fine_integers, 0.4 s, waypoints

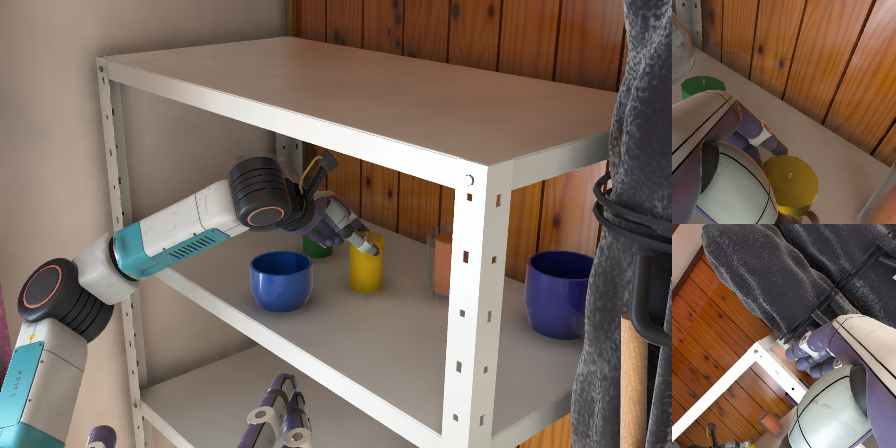R 337 -71 236, -22 98 5, 96 20 22, 93, tips 15 -10 122, 21 103 119, 4 105 123, -13 105 119, -28 101 98. L 409 633 76, 75 15 -65, 19 -98 0, 30, tips 15 -14 122, 15 -80 123, 6 -36 87, -8 -31 79, -18 -32 71. Camera 453 -473 516, -8 93 -35, 100 8 0
33700,-7115,23617,-8885,-13980,-12363,9310,1482,-972,12204,2128,10338,11906,393,10507,12291,-1256,10536,11947,-2837,10149,9843,40925,63255,7555,-27652,-2730,-12838,2956,1544,-1365,12216,1546,-8046,12322,587,-3598,8663,-830,-3122,7856,-1818,-3203,7054

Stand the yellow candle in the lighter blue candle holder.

33581,-7170,23658,-8884,-13982,-12370,9310,1481,-970,12204,2128,10337,11907,393,10506,12291,-1256,10535,11947,-2837,10149,9843,40895,63143,7522,-27651,-2732,-12842,2366,1562,-2084,12123,1557,-7779,12297,587,-3604,8465,-830,-3122,7556,-1718,-3203,6954
